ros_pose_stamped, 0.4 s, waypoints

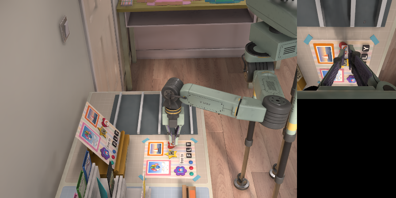R 668 109 36, 0 0 -100, -93 37 0, 9. Base. Camera 1050 1100 1031, -22 -77 -60, -95 32 -6
pose: {position: {x: 0.6680, y: 0.1094, z: 0.0358}, orientation: {x: -0.560, y: 0.828, z: -0.002, w: 0.001}}
gripper: {position: 0.0090}
base: {forward: 0.0000, left: 0.0000, turn_left: 0.000}

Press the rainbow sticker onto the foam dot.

pose: {position: {x: 0.6538, y: 0.1350, z: 0.0985}, orientation: {x: -0.560, y: 0.828, z: 0.000, w: -0.002}}
gripper: {position: 0.0631}
base: {forward: -0.0001, left: -0.0001, turn_left: 0.000}
